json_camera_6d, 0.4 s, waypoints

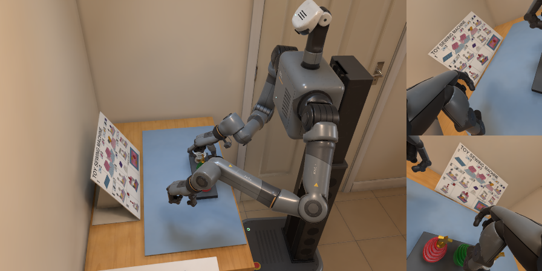R -5 93 1517, -8 77 64, -98 -17 8, 29, tips 17 15 109, 27 77 109, 6 44 73, -13 40 66. L -83 250 1334, -2 78 63, 93 24 -28, 29, tips 17 -15 108, 27 -77 109, 6 -44 74, -13 -40 67. Base. Camera 1181, 2 -78 -63
{"right": {"position": [-0.005, 0.093, 1.517], "rotation": [-0.165, 0.621, -0.766, -0.983, -0.168, 0.075], "gripper": 0.029, "thumb": [0.017, 0.015, 0.109], "index": [0.027, 0.077, 0.109], "middle": [0.006, 0.044, 0.073], "ring": [-0.013, 0.040, 0.066]}, "left": {"position": [-0.083, 0.250, 1.334], "rotation": [0.367, -0.578, 0.729, 0.930, 0.241, -0.277], "gripper": 0.029, "thumb": [0.017, -0.015, 0.108], "index": [0.027, -0.077, 0.109], "middle": [0.006, -0.044, 0.074], "ring": [-0.013, -0.040, 0.067]}, "base": [0.000, 0.000, 0.000]}

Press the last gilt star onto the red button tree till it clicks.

{"right": {"position": [-0.031, 0.029, 1.582], "rotation": [-0.163, 0.625, -0.763, -0.985, -0.143, 0.093], "gripper": 0.029, "thumb": [0.017, 0.016, 0.107], "index": [0.027, 0.077, 0.109], "middle": [0.006, 0.044, 0.075], "ring": [-0.013, 0.040, 0.066]}, "left": {"position": [-0.083, 0.250, 1.334], "rotation": [0.367, -0.577, 0.729, 0.930, 0.241, -0.277], "gripper": 0.029, "thumb": [0.017, -0.015, 0.108], "index": [0.027, -0.077, 0.109], "middle": [0.006, -0.044, 0.074], "ring": [-0.013, -0.040, 0.066]}, "base": [0.000, 0.000, 0.000]}
